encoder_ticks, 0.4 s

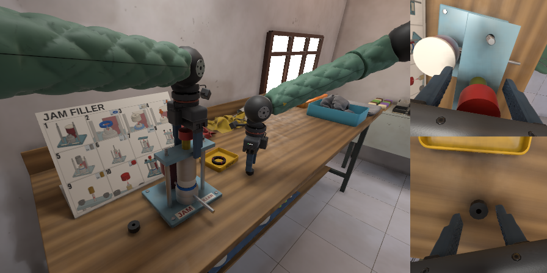R joints 64 48 -98 101 -114 67 -143, 688 -240 44, 0 0 -100, 39 -92 0, 50. L joints 70 30 -90 100 70 -83 -18, 726 17 184, 0 0 -100, -100 0 0, 75. Torso joints 889. Base. Camera 330 309 443, 68 -61 -42, -66 -75 2
2777,2590,932,3203,746,2815,419,50,2840,2385,1024,3191,2847,1099,1843,75,889,0,0,2048

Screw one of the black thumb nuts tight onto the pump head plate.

2770,2585,929,3192,742,2806,411,50,2848,2388,1030,3199,2856,1089,1845,75,889,0,0,2048
